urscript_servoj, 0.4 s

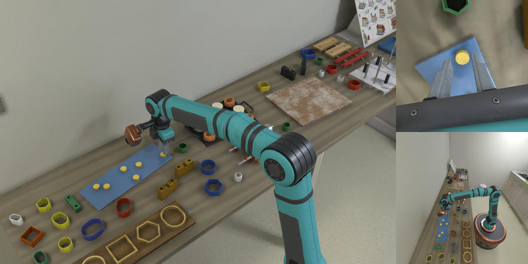R joints 17 13 94 0 73 -79, 749 -211 48, 0 0 -100, -88 47 0, 30. Camera 78 742 1181, 35 -65 -67, -88 -48 0
servoj([0.2968, 0.2271, 1.6333, -0.0018, 1.2794, -1.3749])
rq_move(185)

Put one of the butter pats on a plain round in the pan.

servoj([0.2949, 0.2303, 1.6446, 0.0031, 1.2644, -1.3750])
